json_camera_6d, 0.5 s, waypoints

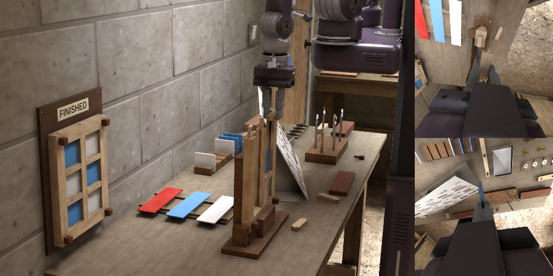R 266 -295 2281, -1 96 27, 37 -25 90, 4. L 166 -62 1644, -1 96 27, 93 11 -35, 21. Base. Camera 710, 1 -96 -27
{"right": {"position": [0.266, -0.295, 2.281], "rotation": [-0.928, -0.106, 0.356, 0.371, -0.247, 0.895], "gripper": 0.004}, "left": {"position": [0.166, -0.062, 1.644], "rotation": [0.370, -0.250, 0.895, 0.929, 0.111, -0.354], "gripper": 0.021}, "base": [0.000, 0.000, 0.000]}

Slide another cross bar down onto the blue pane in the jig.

{"right": {"position": [0.266, -0.295, 2.281], "rotation": [-0.928, -0.106, 0.356, 0.371, -0.246, 0.895], "gripper": 0.000}, "left": {"position": [0.148, -0.054, 1.651], "rotation": [0.370, -0.237, 0.898, 0.929, 0.108, -0.354], "gripper": 0.016}, "base": [0.000, 0.000, 0.000]}
